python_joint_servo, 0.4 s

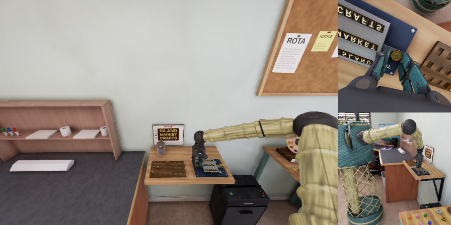R joints 117 58 40 109 -84 -61 51, 673 -385 41, -1 1 -100, 14 99 0, 31. Torso joints 716. Base. Camera 139 -26 729, 88 -24 -41, -26 -96 0
arm.servo_j([2.050, 1.009, 0.692, 1.910, -1.458, -1.062, 0.897])
arm.gripper.move(0.031)
torso.move(0.716)
base.move(0.000, 0.000, 0.000)

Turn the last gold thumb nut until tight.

arm.servo_j([2.068, 1.011, 0.692, 1.914, -1.448, -1.075, 0.898])
